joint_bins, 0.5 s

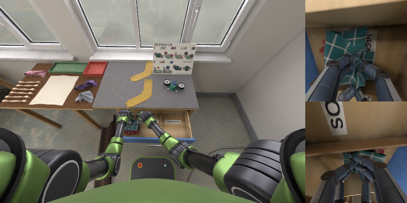R joints -38 12 63 -10 -34 -128, 483 140 662, -8 41 -91, -100 -2 7, 0, tips 0 -8 144, 12 3 146, -12 3 146. L joints -2 2 77 4 -48 171, 487 206 637, -17 2 -98, 97 -14 -17, 0, tips 0 9 146, 12 -3 146, -12 -3 147. Torso joints 609. Base. Head 0 57. Camera 103 1 1601, 54 0 -84, 0 -100 0

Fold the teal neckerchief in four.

128 129 125 127 130 129 0 128 135 123 128 123 125 128 122 125 128 129 125 128 130 128 0 128 128 128 128 128 128 128 128 128 128 128 128 128 128 128
